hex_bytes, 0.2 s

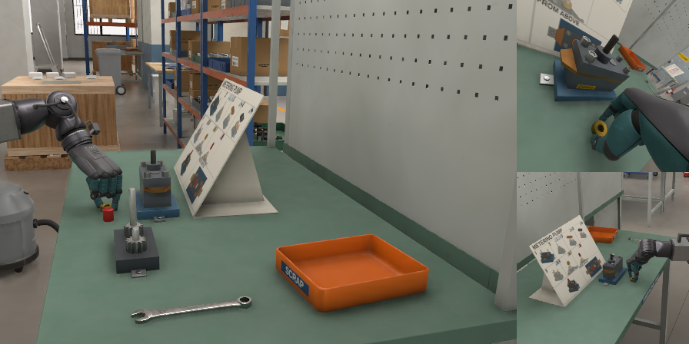R -326 372 1072, 0 100 0, 89 0 -46, 9, tips 15 27 122, 16 68 123, 7 33 70, -8 28 65, -17 31 57. Base. Camera 388, 1 26 97, 100 -3 0

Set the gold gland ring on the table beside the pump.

8038047B5800800800D9F8007E9800801813801801802810800800816800800800800800800
